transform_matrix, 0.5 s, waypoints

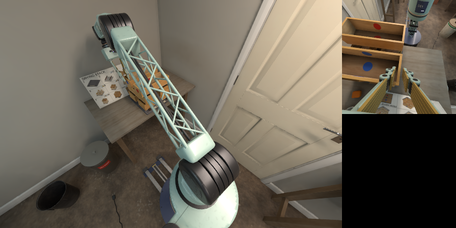R 939 -165 264, -42 -2 -91, -1 100 -2, 26. Base. Camera 36 157 811, 47 -45 -76, -69 -72 0
matrix: -0.905 -0.009 -0.425 0.939 0.001 1.000 -0.023 -0.165 0.425 -0.021 -0.905 0.264; gripper: 0.026
base: 0.000 0.000 0.000

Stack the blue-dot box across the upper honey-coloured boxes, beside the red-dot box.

matrix: -0.904 -0.008 -0.427 0.939 0.002 1.000 -0.023 -0.126 0.427 -0.022 -0.904 0.328; gripper: 0.070
